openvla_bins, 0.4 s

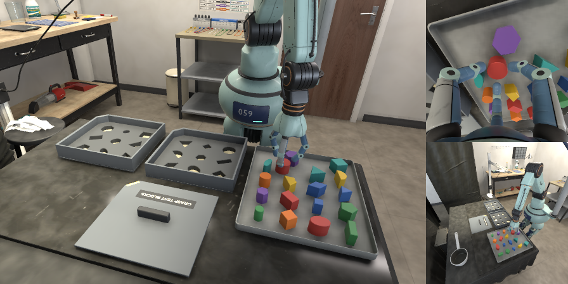R 213 47 851, -3 86 50, 54 44 -72, 46, tips 0 -31 146, 27 15 146, -27 15 146. Base. Camera 1280, 3 -86 -51

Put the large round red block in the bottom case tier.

128 137 134 128 128 128 83 128 128 128 128 128 128 128 128 128 128 128 128
